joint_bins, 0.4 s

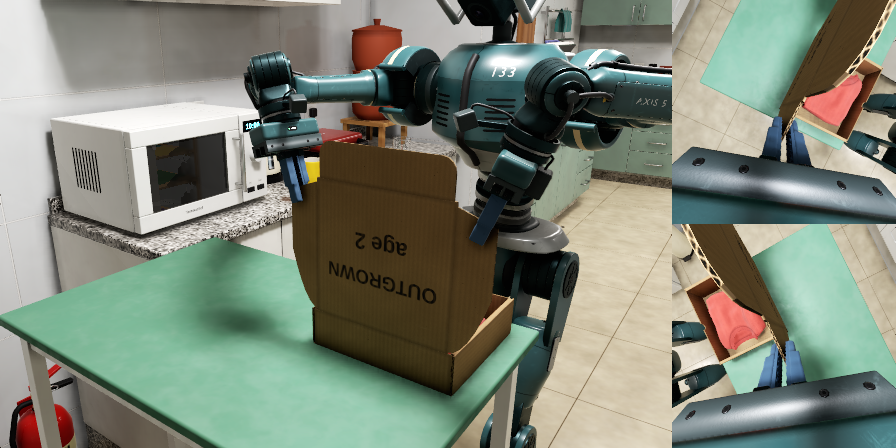R joints 89 30 -78 83 99 -83 -31, 529 -69 269, 4 37 -93, 99 -10 0, 7. L joints 99 61 -91 100 106 -77 -30, 488 248 268, 13 -34 -93, -93 -38 1, 8. Torso joints 488. Base. Camera 1154 627 528, -68 -66 -32, -70 71 0

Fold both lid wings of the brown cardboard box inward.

132 137 121 152 116 140 187 19 135 136 122 150 111 139 186 9 128 128 128 128
